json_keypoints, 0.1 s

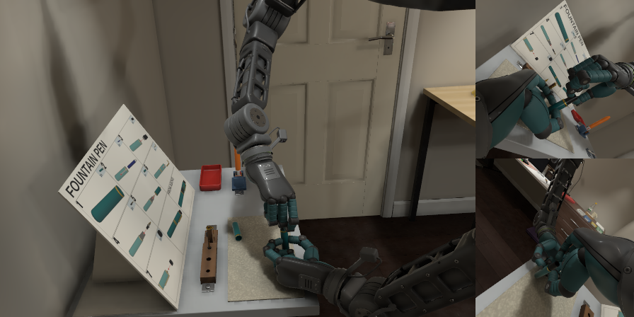R 229 -8 76, -3 14 -99, -36 92 14, 13, tips 17 27 107, 17 67 108, 6 43 74, -10 40 66. L 225 -12 45, 16 -99 0, -99 -16 1, 2, tips 19 -34 107, 19 -58 107, 6 -45 63, -10 -43 56. Base. Camera 309 643 559, 0 -90 -44, -100 3 -6
{"right": {"points": [232.2, -25.0, 194.9, 234.9, -23.5, 73.8, 223.2, 6.8, 78.4], "thumb": [17.4, 27.2, 106.6], "index": [17.3, 66.8, 107.8], "middle": [6.4, 43.4, 74.0], "ring": [-10.1, 40.2, 65.6]}, "left": {"points": [205.1, 106.1, 44.9, 213.8, -14.1, 45.4, 236.0, -10.4, 45.2], "thumb": [18.7, -33.8, 106.8], "index": [19.0, -57.9, 107.5], "middle": [6.3, -44.6, 62.6], "ring": [-10.0, -43.3, 56.0]}, "base": [0.0, 0.0, 0.000]}

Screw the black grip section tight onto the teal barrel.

{"right": {"points": [231.4, -25.0, 194.7, 238.7, -18.5, 73.9, 215.6, 5.0, 78.4], "thumb": [17.4, 27.3, 106.7], "index": [17.3, 66.6, 107.8], "middle": [5.7, 43.7, 74.1], "ring": [-10.1, 40.4, 65.3]}, "left": {"points": [204.8, 106.6, 44.9, 214.6, -13.4, 45.4, 234.4, -10.1, 45.2], "thumb": [19.3, -38.9, 104.9], "index": [20.0, -51.9, 103.9], "middle": [6.3, -44.7, 62.6], "ring": [-10.0, -43.4, 56.0]}, "base": [0.1, 0.1, 0.000]}
